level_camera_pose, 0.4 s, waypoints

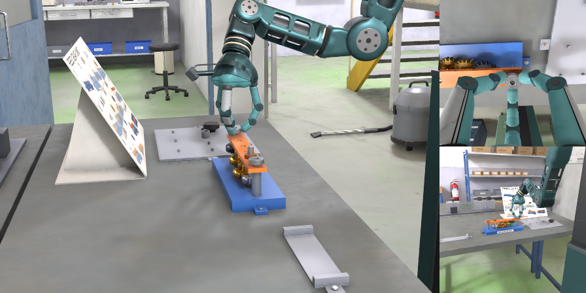R 27 330 1294, 1 100 1, 40 -1 92, 22, tips 0 -20 152, 17 10 151, -15 9 151. Camera 429, -1 28 96, 100 2 0
R507583573501600501540499592022t500500500i500500500m500500500

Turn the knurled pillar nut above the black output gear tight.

R507583574500600500591500541007t500512494i486493493m512493494
